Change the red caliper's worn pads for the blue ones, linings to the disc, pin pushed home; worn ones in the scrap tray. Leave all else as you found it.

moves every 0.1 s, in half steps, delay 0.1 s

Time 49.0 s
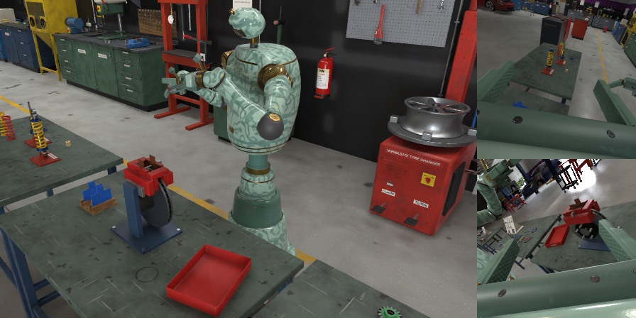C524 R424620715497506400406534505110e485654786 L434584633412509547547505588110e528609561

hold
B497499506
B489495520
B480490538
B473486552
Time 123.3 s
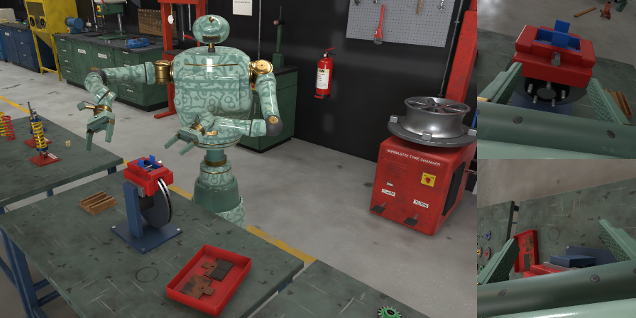C524 R368638584504564423417545534110e336597692 L432657619437533430425501567090e539642655

hold
hold
hold
hold
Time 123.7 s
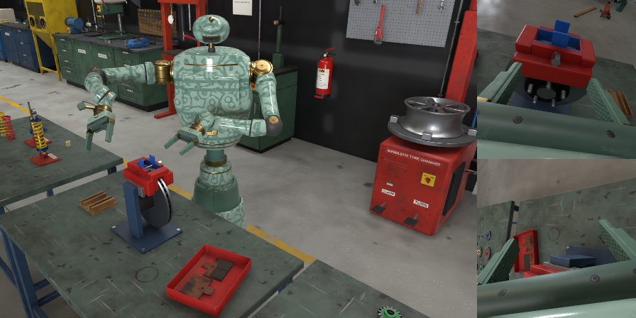C524 R368638584504564423417545534110e336597692 L432657619437533430425501567090e539642655

hold
hold
hold
hold
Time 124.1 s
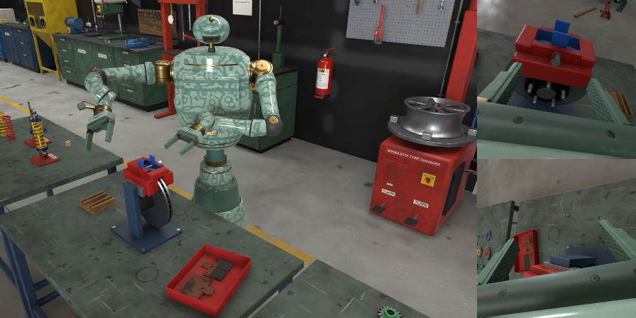C524 R368638584504564423417545534110e336597692 L432657619437533430425501567090e539642655

done
